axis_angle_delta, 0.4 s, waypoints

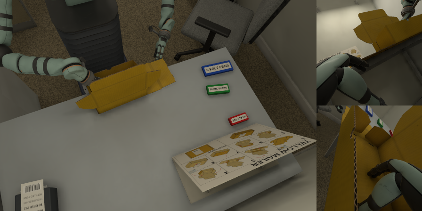R 471 -38 814, 2 2 -100, 55 84 3, 77, tips 13 -8 104, 17 79 106, 4 85 105. L 348 269 746, 53 -56 -64, -69 16 -71, 81, tips 12 10 103, 18 -90 104, 3 -89 106. Base. Camera 958 -45 1760, -32 20 -93, 39 92 6

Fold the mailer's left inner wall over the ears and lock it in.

right position: -0.2 -0.3 -1.3; rotation: -0.71 0.71 0.05 2.6; gripper: 6.1; thumb: 0.0 0.2 -0.1; index: 0.0 -0.1 0.0; middle: 0.1 -1.4 0.2
left position: 3.9 -0.1 3.1; rotation: 0.11 0.63 0.77 5.4; thumb: 0.0 0.0 0.0; index: -0.1 -0.1 0.0; middle: 0.0 0.0 0.0
base: 0.0 0.0 0.0
